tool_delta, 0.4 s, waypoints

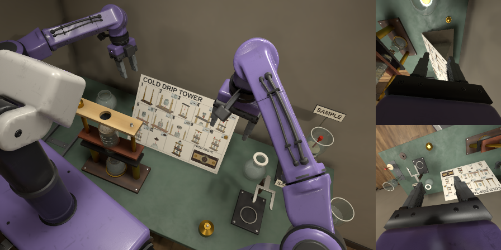R 161 526 402, 0 100 0, -90 0 44, 74. L -151 742 807, 20 97 -16, 64 0 77, 46. Base. Camera 1729, 8 79 60, 99 -11 0

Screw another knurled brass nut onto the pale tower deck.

R500499500 L568528651499500493500 B500500500
